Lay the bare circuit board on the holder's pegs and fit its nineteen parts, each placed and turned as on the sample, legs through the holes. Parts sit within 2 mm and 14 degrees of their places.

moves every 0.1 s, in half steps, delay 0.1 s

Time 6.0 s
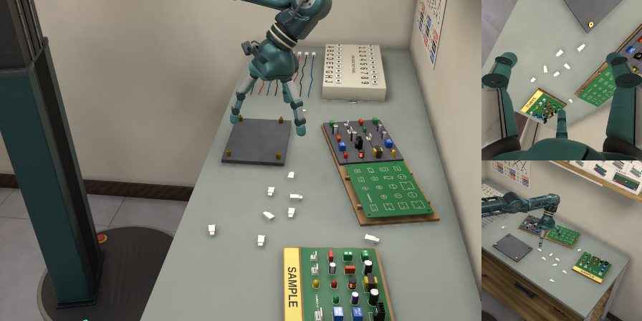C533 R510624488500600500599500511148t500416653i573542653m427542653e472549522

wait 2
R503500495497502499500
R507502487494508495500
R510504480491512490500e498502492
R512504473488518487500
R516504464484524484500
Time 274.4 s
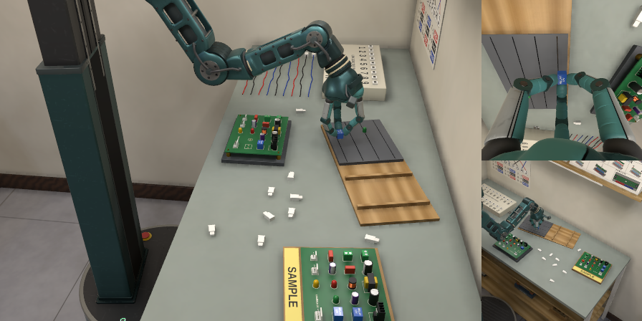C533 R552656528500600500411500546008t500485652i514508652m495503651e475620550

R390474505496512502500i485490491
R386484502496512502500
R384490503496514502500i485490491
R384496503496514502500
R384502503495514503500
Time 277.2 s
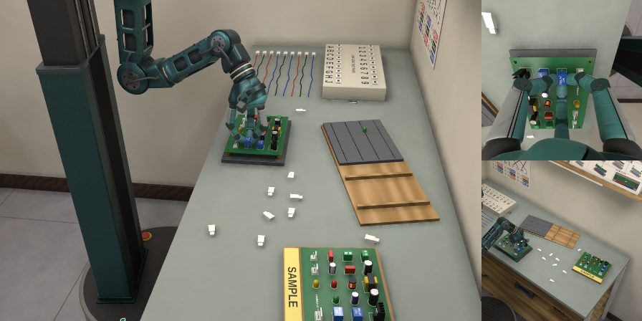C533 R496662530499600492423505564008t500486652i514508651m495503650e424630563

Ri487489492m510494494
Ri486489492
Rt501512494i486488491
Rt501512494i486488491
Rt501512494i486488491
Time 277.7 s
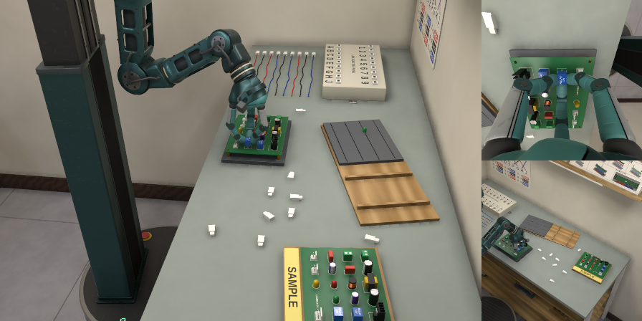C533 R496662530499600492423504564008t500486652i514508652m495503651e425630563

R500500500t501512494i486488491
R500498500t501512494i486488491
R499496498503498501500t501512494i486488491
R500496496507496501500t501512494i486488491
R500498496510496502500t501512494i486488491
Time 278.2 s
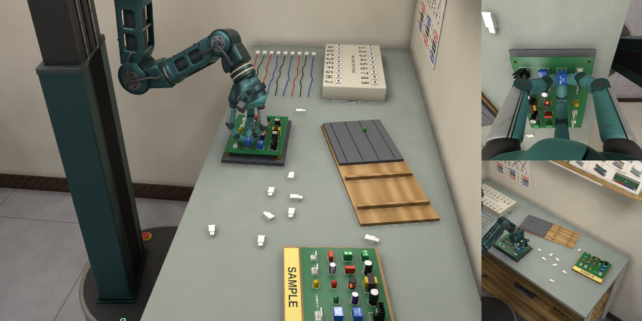C533 R496662530498600493423503563008t500486652i514508652m495503651e425630563

Rt501512494i486488491
R500502500t501512494i486488491
R500506500t501512494i486488491
R500508500t501512494i486488491
Rt501513494i486488491m510494494
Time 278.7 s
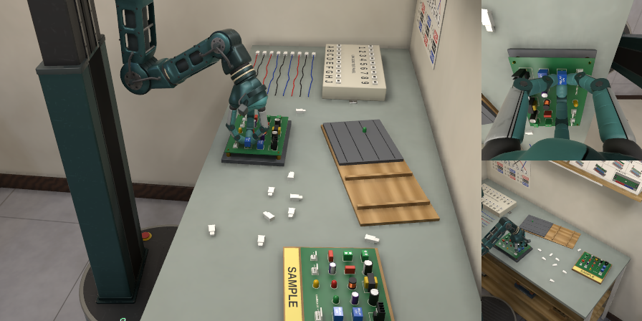C533 R496662529498600497422500562008t500486652i514508651m495503651e427631563

R500500500t501513494i486488491
Rt501513494i486488491
Rt501513493i486487490
Rt501513493i486487491
Rt501513493i486487490
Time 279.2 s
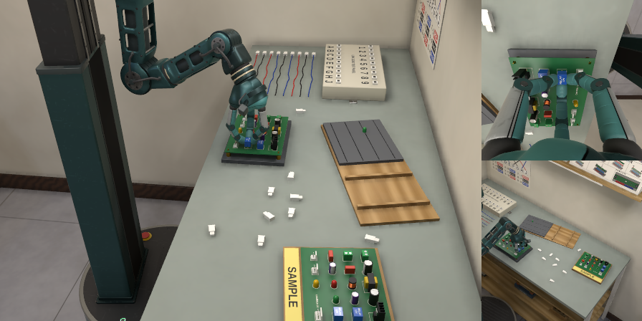C533 R496662529497600497422500562008t500486652i514508651m495503651e427631563

Rt501513493i486487490
Rt501512493i486487490
R500498500t501512494i486487491
R500496500i486487491
R500496500t501513494i486487491m509495495
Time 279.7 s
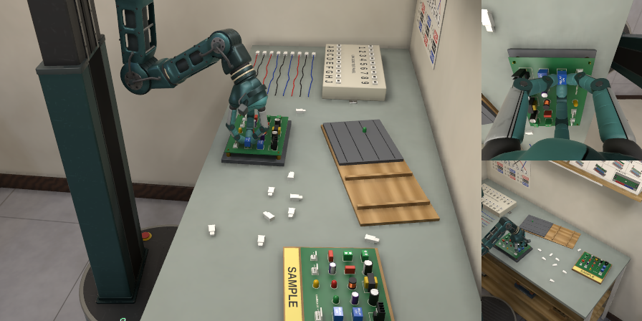C533 R496662529497600497422500563008t500486652i514508651m495503651e427631563

Rt501513493i486487490
Rt501513493i486487490
R500502500t501513493i486487490
R500506500t501513493i486487490
R498508501t501513493i486487490
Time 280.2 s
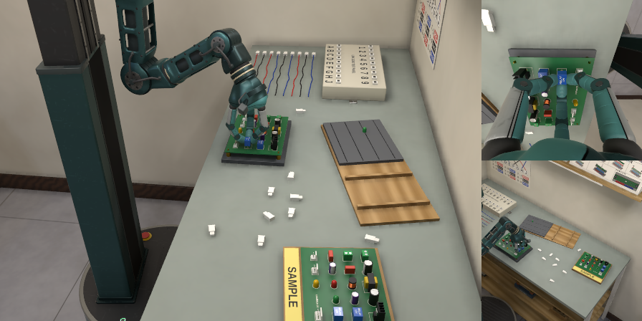C533 R496662529497600497422500562008t500486652i514508651m495503651e427631563

R500506500t501513493i486487491
Rt501512493i487487491
R501508502503500501500i487487491
R499512503i487487491
R500500500500500500500t501513494i487487492
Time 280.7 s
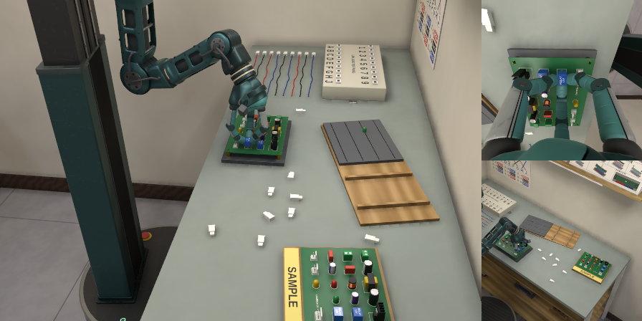C533 R496662529498600497422500562008t500486651i514508651m495503651e427631563

Rt501513494i487487491
Rt501513494i486487491
Rt501513493i486487490
Rt501513493i486487490
Rt501513493i486487490
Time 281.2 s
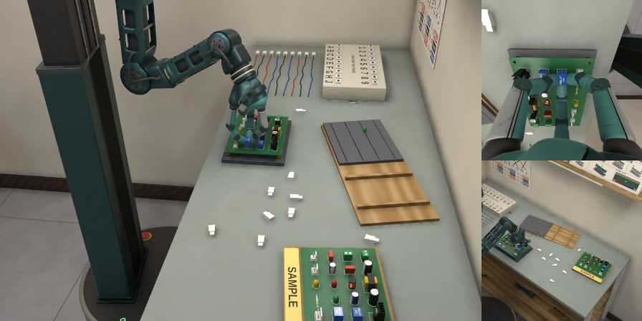C533 R496662529498600497422500562008t500486651i514508651m495503651e426631563

Rt501513494i486487491
R500500500t501513494i486487491
R498496501t501513494i486487491
Rt501513493i486486490
Rt501513493i486486490
R501500502t501513493i486486490
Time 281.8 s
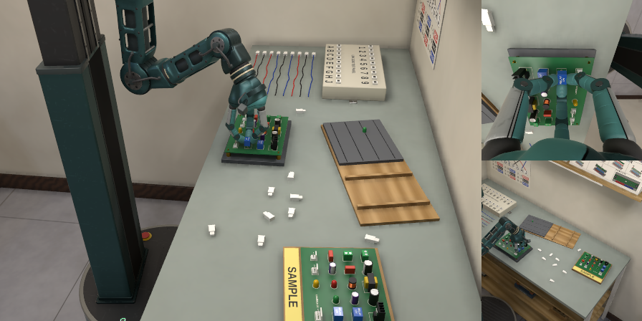C533 R496662529498600497422500562008t500486652i514508651m495503651e426631563

R501502502t501513493i486486490
R500506500t501513493i486486490
R500508500t501513493i486486490
Rt501512494i487487491
R500508500t501512494i487487491
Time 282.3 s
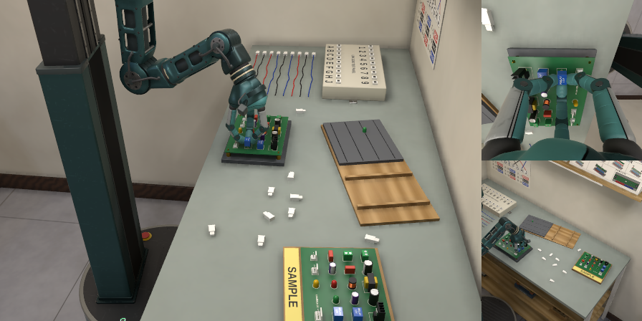C533 R496662530498600497422501562008t500486651i514508651m495503651e426631563

R500500500t501512494i487487491
Rt501512494i487487491
Rt501513493i487487491
Rt501513493i487487491m508495495
Rt501513493i487487491
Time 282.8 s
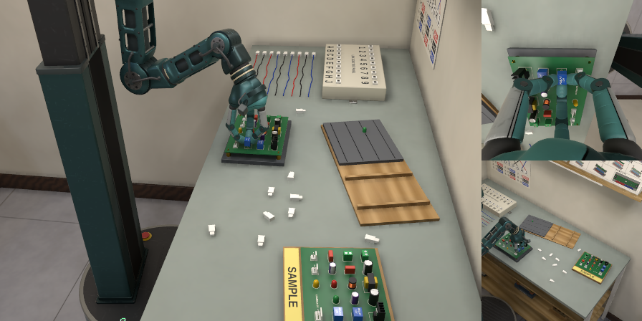C533 R496662530498600497422500562008t500486652i514508651m495503651e426631563

Rt501512493i487487491
Rt501513493i487487491
R500498500t501513493i487487491
R500496500t501513493i487487491
R502496499499500498500t501513493i487486491
Rt501513493i487486491
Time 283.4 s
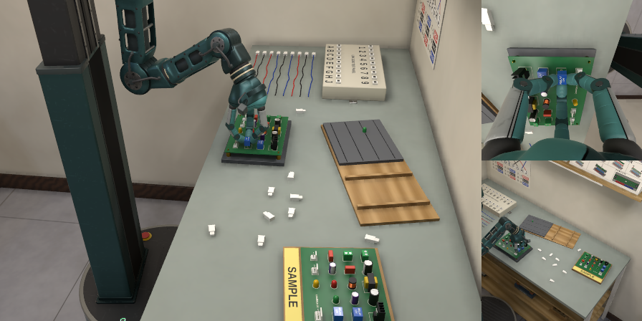C533 R496661530498600497422501562008t500486651i514508651m495503651e426631563

R500502500t501513493i487486491
R500504500t501513493i486486490
R500506500t501513493i486486490
R500506500t501513493i486486490
R500506500t501513493i487486490
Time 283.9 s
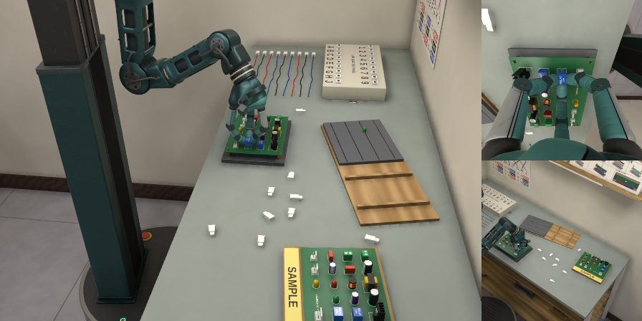C533 R496662529498600496422501562008t500486651i514508651m495503651e426631563

R500506500t501513493i487486490
R500506500t501513493i487486490
R500506500t501513493i487486491
Rt501513493i487486491m508496495
Rt501512494i487487491
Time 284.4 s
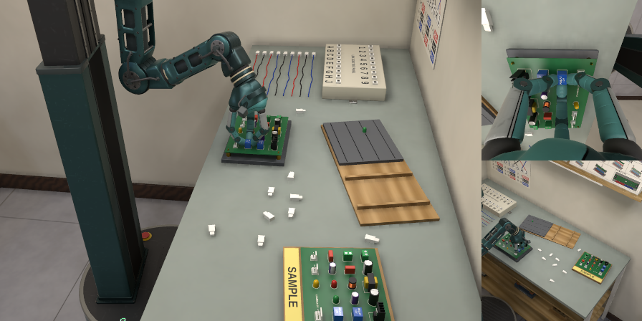C533 R496664529498600496422501562008t500486651i514508651m495503651e425630563

R500500500t501512494i487486491
Rt501512494i487486491
Rt501513494i487486491
Rt501513494i487486491
Rt501513494i487486491
Rt501513493i486486490
Rt501507497i493493496m504498498
Rt500499500i499500500m501500500
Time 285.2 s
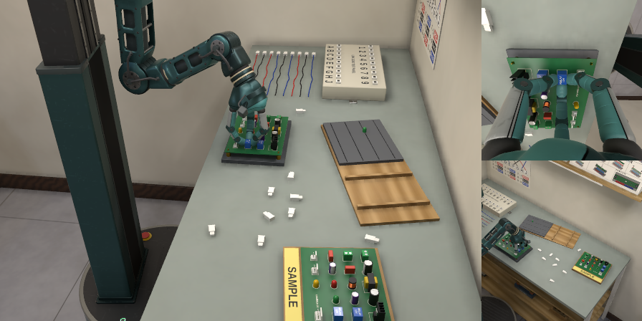C533 R496663529498600496422501562008t500486652i514508651m494503651e425630563

Ri501500500m499500500
Rt500498500i501501500m499501500
Rt500498500i501501500m498501500
Rt500497500i502501500m497502500
Rt500497500i503502500
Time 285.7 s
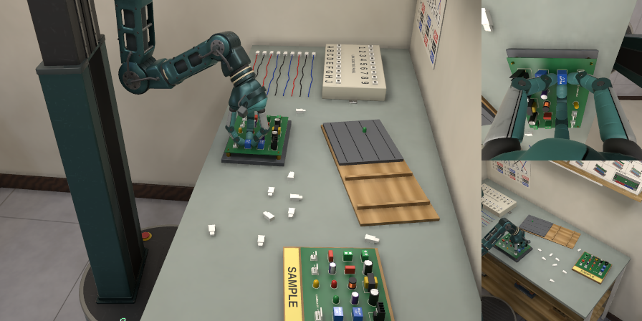C533 R496664529498600496422501562014t500482652i516509652m492504651e425630563

hold
Rt500499500i501500500m495503500
Rm493504500
Rm494504501
hold
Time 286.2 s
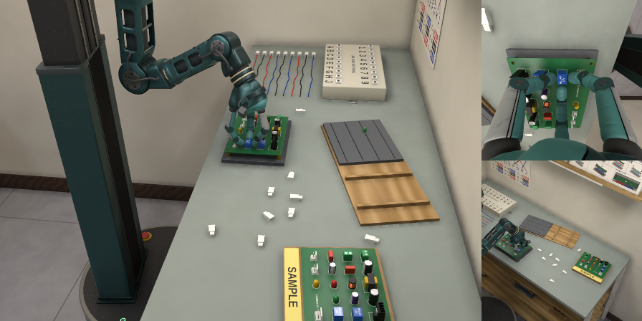C533 R496664529498600497422501562021t500480652i518510652m487508651e425630563

hold
Ri499499500
R500496500t500498500i501500500m497501500
R500492500
R500486500t500497500i503501500m496502500
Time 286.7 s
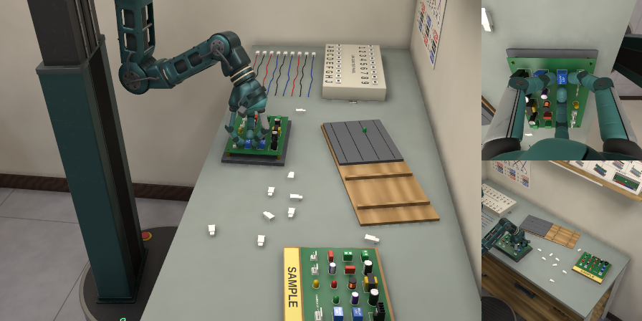C533 R496663529498600496422501562024t500480652i518510652m483510652e425630563

R500482500
R500472500
R500462500
R517458503t500504500i497498500m504498500
R547464511
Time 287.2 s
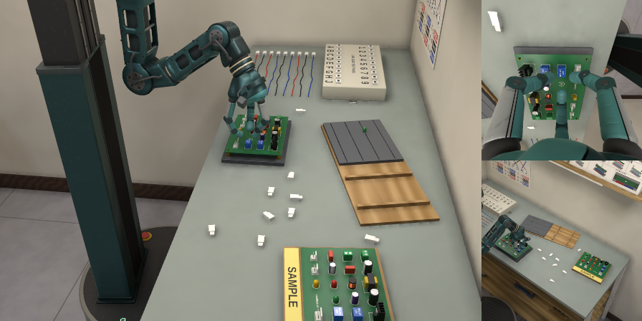C533 R497655530499600496422501563029t500478652i520511652m481511652e430631561

R576474517
R596484522502498499500t500504500i497498500m504498500
R606492524t500499500i499500500m501500500
R608496525t500503499i495497498m505497498
R608498525502498499500t500501500i499499500m501499500
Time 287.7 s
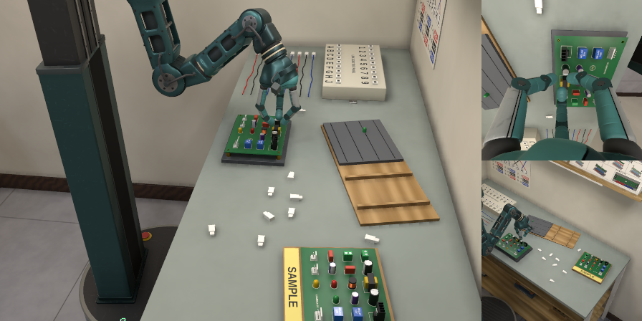C533 R521651535499600497421501562019t500482652i516509652m485508652e453629557

R608498525t500502500i497498499m503498499
R608502525t500506498i493496497m508495496
R608504525501498497500t500500501i500500501m499500501
R606506524t500502499i498499499m502499499
R606510524503498497500t500497502i503502503m495503503
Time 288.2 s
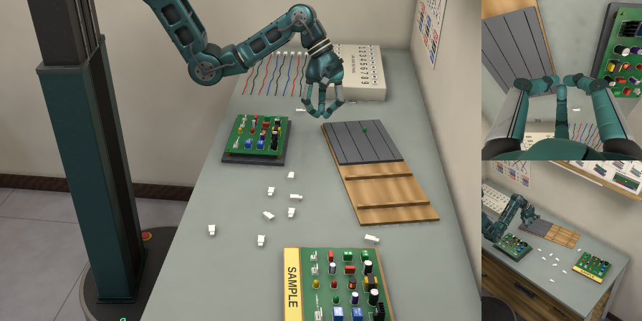C533 R546652541499600498420500561010t500486651i511506651m490506651e471623557

R601514523
R592516521502498499500
R576518517
R561522513501498497500
R544524508
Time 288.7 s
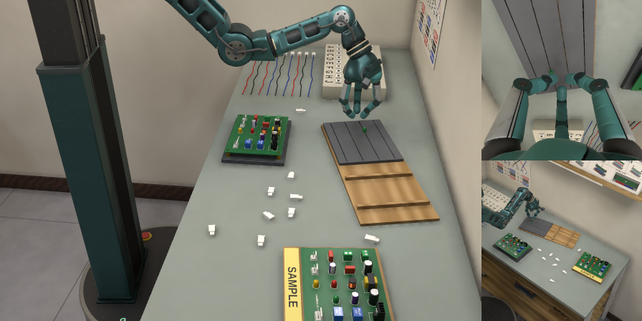C533 R569655546499600499420499559016t500484653i514508653m486508653e490611558

R524526504501500497500
R509520500
hold
hold
hold
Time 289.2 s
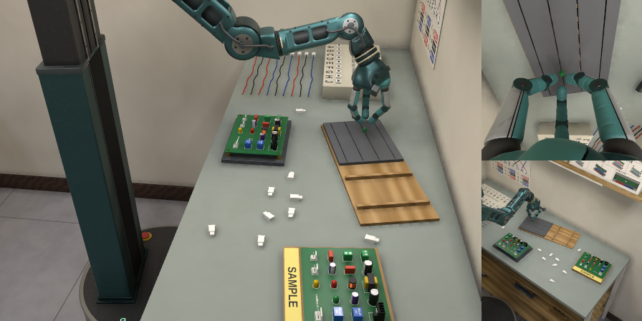C533 R574660547500600500419500559016t500484653i514508653m486508653e494607559

R500514500
R501526502
R500532500
R500528500
R500522500
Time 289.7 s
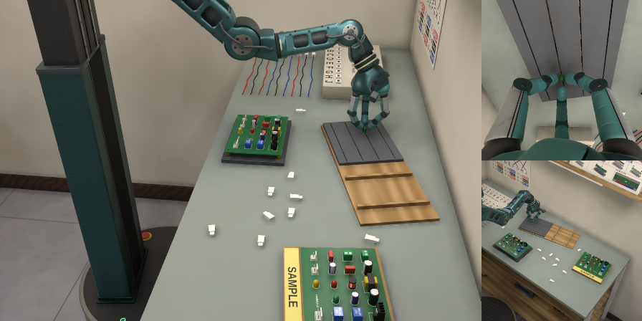C533 R574666547500600500419500559016t500484653i514508653m486508653e494607559

R500514500
hold
hold
Rt500504500i497498500m503498500
Rt500506500i495497500m505497500
hold
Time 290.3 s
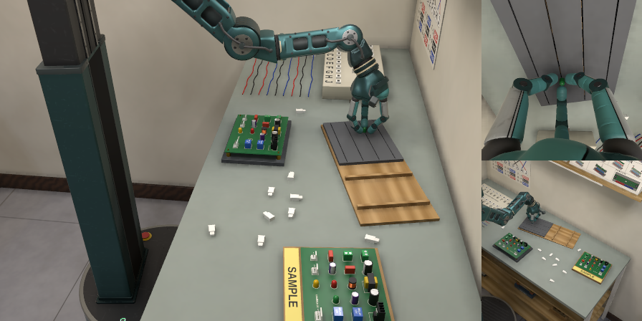C533 R574667547500600500419500559015t500484653i513508653m486508653e494607559

Rt500506500i495497500m505497500
Rt500503499i496498498m504498498
Rt500508496i490494494m510494494
Rt500512492i484491489m516491489
R500502500t500513492i483490488m517490488
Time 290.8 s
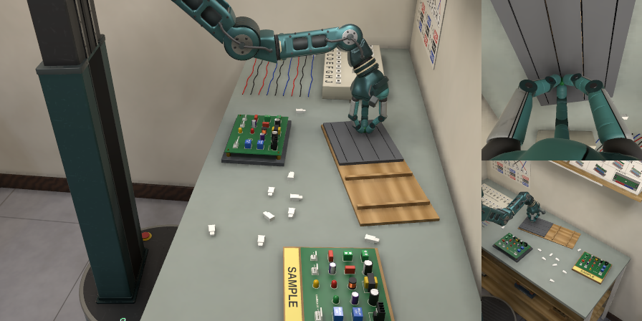C533 R574667547500600500419500559005t500489653i509505653m490506653e494607559

R500498500m516491489
R500482500i484491489
R497462499
R486446498500502500500
R467440495
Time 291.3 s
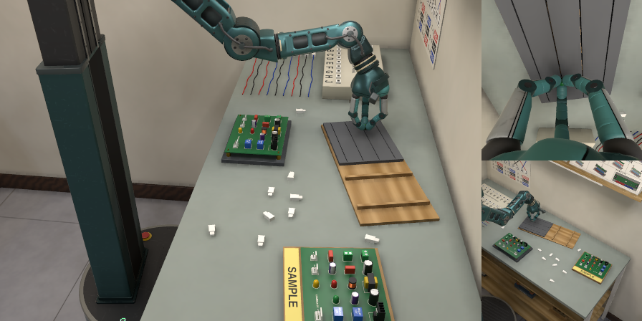C533 R574662547500600500420500559004t500490652i509505652m491505652e493608559

R439448491500506500500
R413462488500508500500
R396476484501508502500
R393482484501508502500
R393488484499510503500
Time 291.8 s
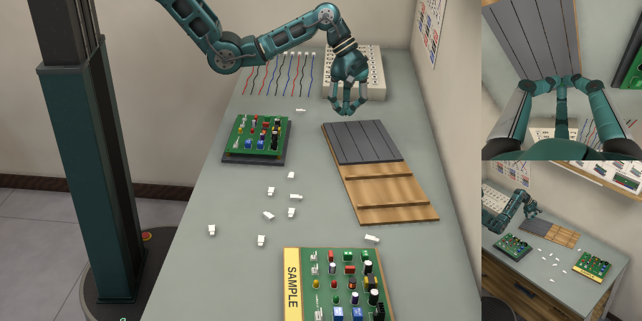C533 R557652545501600500423501563004t500490652i509505652m491505652e481618558

R393492484499510503500
R393496484501510502500
R393498484501508502500
R393500484501508502500
R393502484499510503500
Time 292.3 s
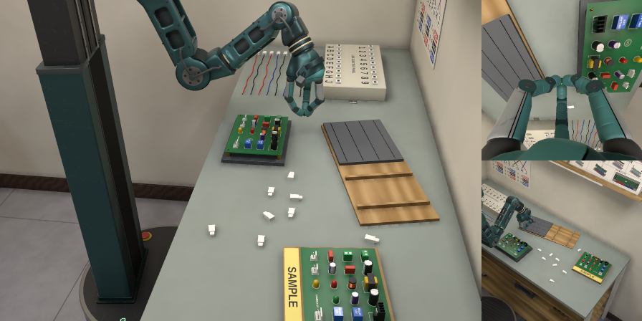C533 R530650541501600500428501569004t500490652i509505652m491505652e461627557

R393506484499510503500
R398508484499510503500
R406514487501508502500
R422520490500506500500
R453536493
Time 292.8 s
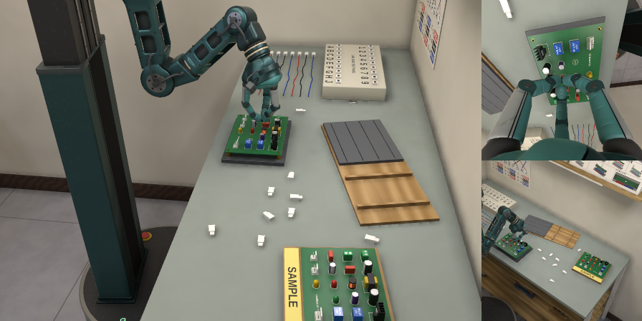C533 R501652536500600500434500575004t500490652i509505652m491505652e433631560

R481546498
R497544499
R502532499
R502518499
hold
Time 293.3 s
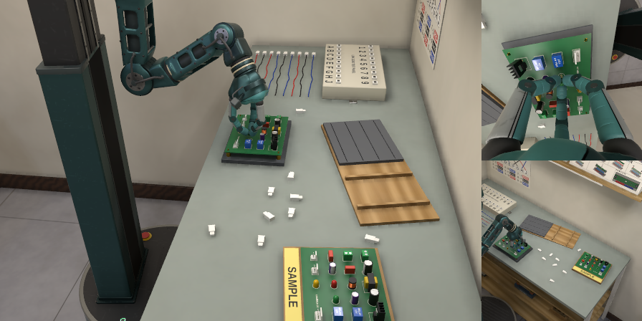C533 R497661536500600500435500576004t500490652i509505652m491505652e426631561

hold
hold
hold
R500502500500502500500
R500504500
R500508500
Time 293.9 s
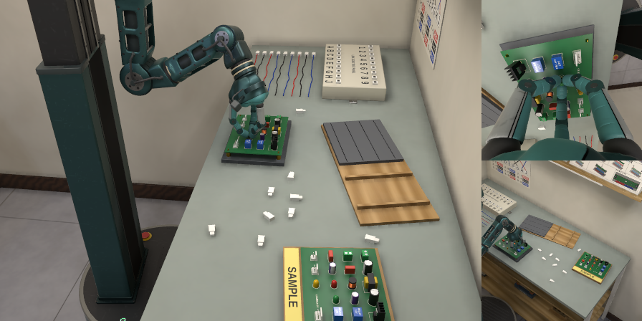C533 R497662536500600500435500576004t500490652i509505652m491505652e426631562

hold
R498504501
R500504500
R500506500
R500506500
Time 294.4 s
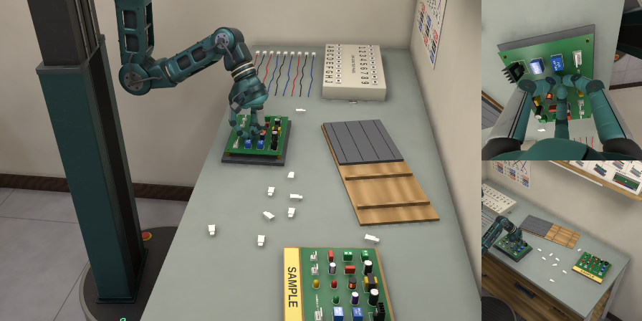C533 R497663536500600500435500576004t500490652i509505652m491505652e425630562

hold
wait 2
Rt500506497i492495495m508495495
Rt500501500i499500500m501500500
Rt500499500i501500500m499500500
Rt500498500i501501500m499501500
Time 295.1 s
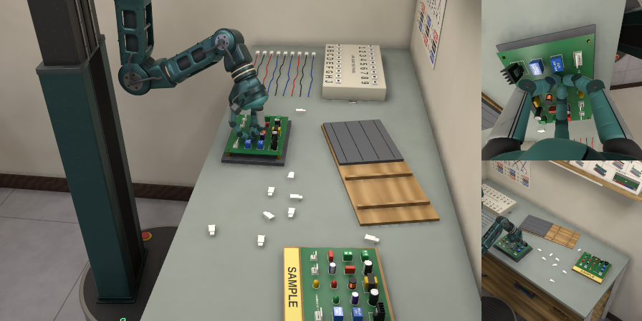C533 R497664536500600500435500576006t500489653i510506653m490506653e425630562

Rt500498499i502501499m498501499
Rt500498499i502501499m498501499
Rt500498500
Ri502501500
Rm499501501
Rt500499500
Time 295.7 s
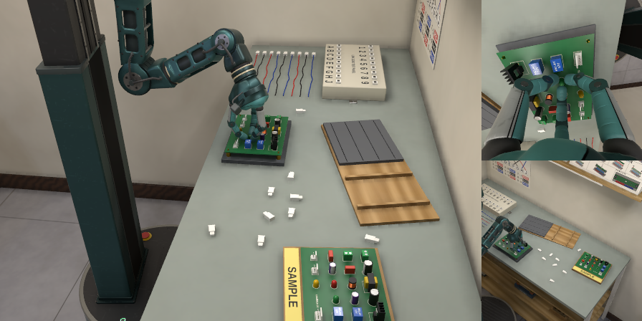C533 R497664536500600500435500576013t500485652i513507652m487508652e425630562

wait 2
R500498500t500498500i502501500m499501500
R500494500
R500486500t500497501i503502501m497501500
R501480502
R501472502t500498500i501501500
R500462500
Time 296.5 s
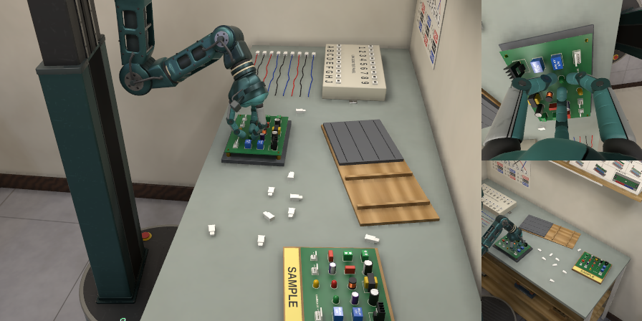C533 R497661536500600500435500576020t500482653i516509653m484509653e427631561

R502450499
R503438501
R509434505
R515442508
R518456509
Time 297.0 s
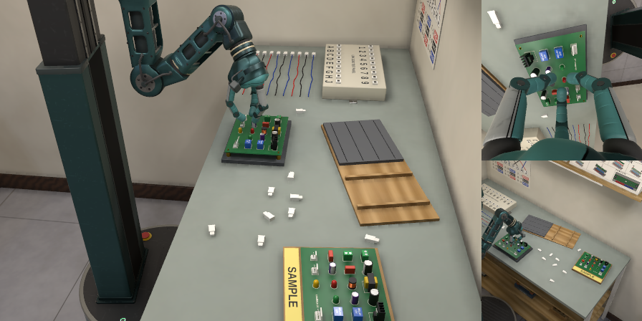C533 R498648536501600500436501576021t500481652i516509652m484509653e435631560

R516468510501498502500
R510480507
hold
hold
R500500500
